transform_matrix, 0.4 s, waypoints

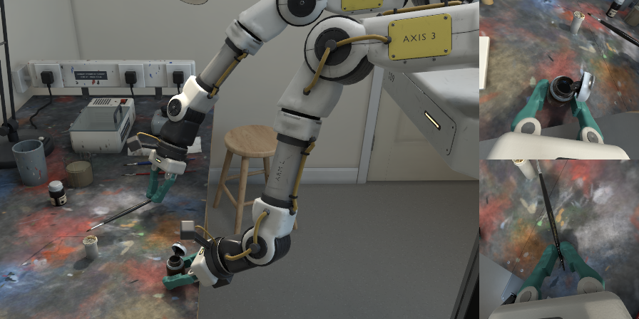R 625 -116 53, 37 33 -87, 66 -75 0, 4. L 560 87 19, 80 -25 -55, -30 -95 0, 31. Camera 461 707 596, -2 -87 -48, -100 2 1
right matrix: 0.654 0.662 0.365 0.625 0.576 -0.749 0.326 -0.116 0.489 -0.003 -0.872 0.053; gripper: 0.004
left matrix: 0.527 -0.298 0.796 0.560 -0.166 -0.955 -0.248 0.087 0.833 -0.001 -0.553 0.019; gripper: 0.031

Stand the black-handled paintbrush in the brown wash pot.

right matrix: 0.656 0.663 0.362 0.628 0.577 -0.749 0.326 -0.120 0.487 -0.005 -0.873 0.074; gripper: 0.000
left matrix: 0.529 -0.298 0.795 0.560 -0.165 -0.955 -0.248 0.087 0.833 0.001 -0.554 0.018; gripper: 0.025
